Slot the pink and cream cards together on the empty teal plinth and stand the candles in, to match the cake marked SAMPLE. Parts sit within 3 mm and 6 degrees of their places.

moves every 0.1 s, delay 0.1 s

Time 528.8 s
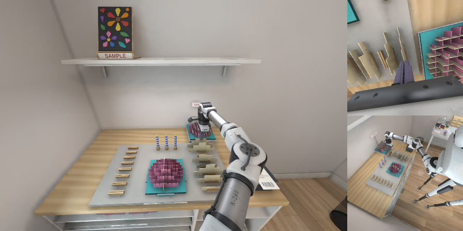C529 R550628403501600500498500600001e560572314

R500499500
R500494500
R500485500
R498472498500499500500
R495461495500497500500
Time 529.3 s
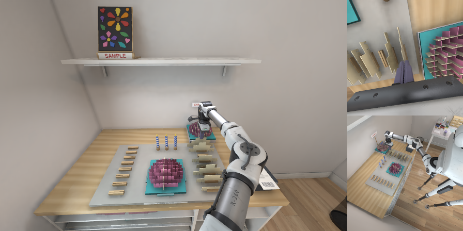C529 R550626403501600500498500600000e560571314

R487455487500493500500
R478456478500488500500
R469465470500480500500
R465474465500473500500
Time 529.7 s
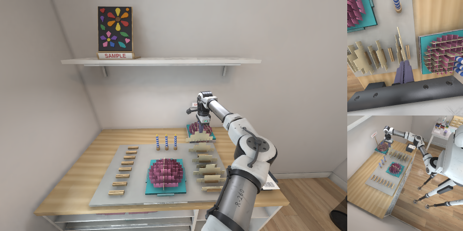C529 R545608398501600501488500599000e561562310

R462484463499467500500
R461490462499464500500
R461495463499463501500
R462498463499462501500
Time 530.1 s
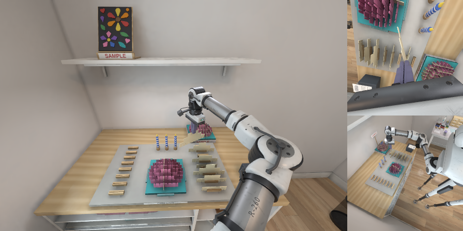C529 R530600384501600501447500585000e567557303

R463501463499462500500
R462502463499462500500
R460502462499463501500
R459503461499465501500
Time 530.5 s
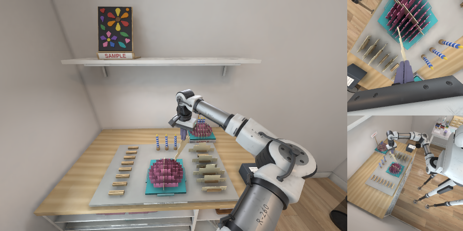C529 R514600369501600501411500545000e570558299

R462505463499471500500
R466506467499477500500
R477508478499486501500
R488509488500493501500
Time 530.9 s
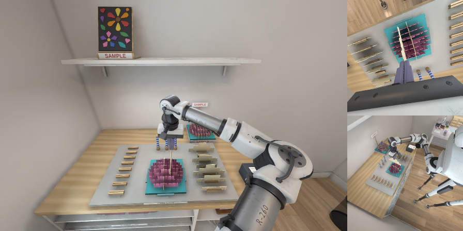C529 R499601354501600501400501504000e570560301

R496506496
R499502499
hold
hold
R500506501
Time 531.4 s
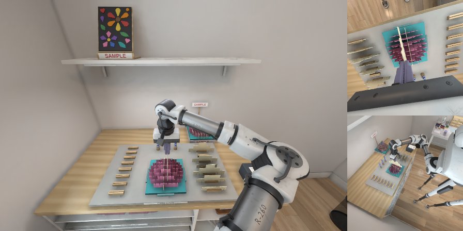C529 R495604351500600501400500498000e570561301

R500512501
R500514500
R500513500
R500518500
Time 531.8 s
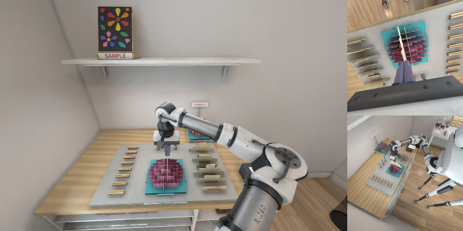C529 R495608351500600501400500498000e570563301

R500524500
R500528500
R500527500
R500521500
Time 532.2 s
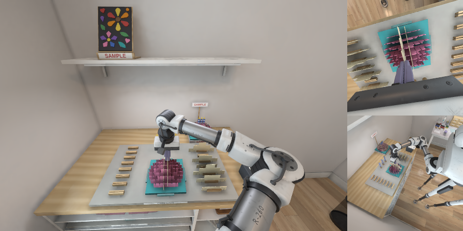C529 R495617351500600501400500498000e571567302

R500514500
R500507500
hold
hold
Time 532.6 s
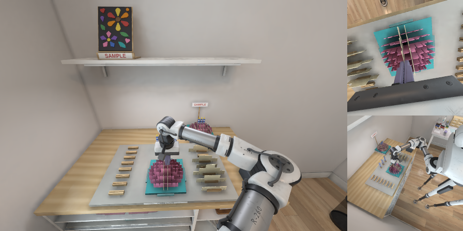C529 R495624351500600501400500498000e571571302

hold
hold
hold
R500500500500500500512
hold
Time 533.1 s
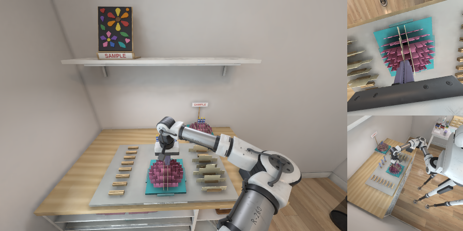C529 R495624351500600501400500498000e571571302

hold
hold
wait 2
R501495500
R505490500500502500500
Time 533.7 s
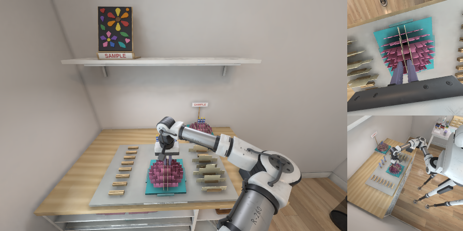C529 R495624351500600501400500498012e571571302

R517488500500509500500
R529489500500518500500
R537492500500526500500
R540495500500531500500
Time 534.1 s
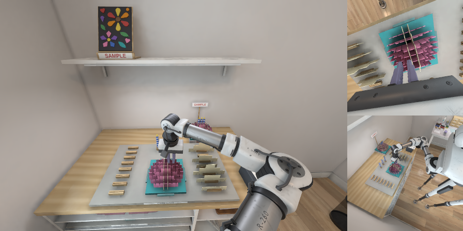C529 R502619351500600501401500511012e574568297

R539497501500534500500
R537498501499534500500
R536500500499534499500
R535500500500534499500
